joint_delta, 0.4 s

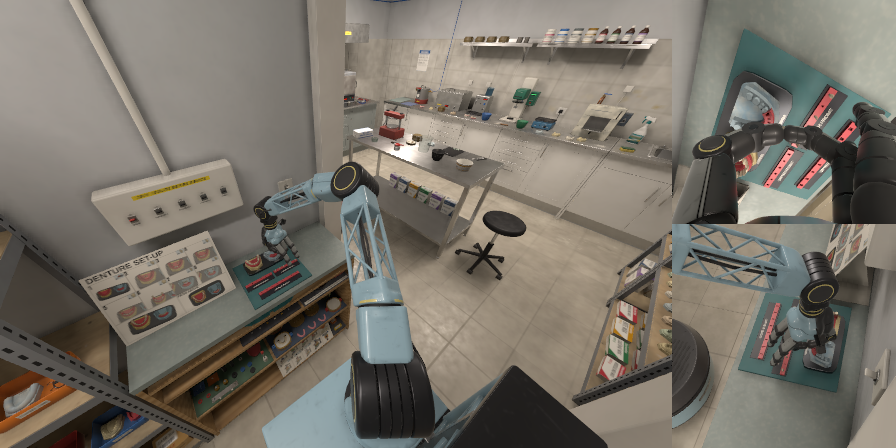R joints 34 66 52 83 123 -59 4, 831 -48 73, -1 0 -100, -88 -47 1, 0, tips 0 -12 158, 30 98 175, 0 8 160, -30 97 175. Torso joints 632. Camera 12 156 914, 63 -44 -64, -57 -82 0

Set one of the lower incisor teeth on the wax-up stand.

R488524513460488481407500t500507497i500496501m500490494r500497501
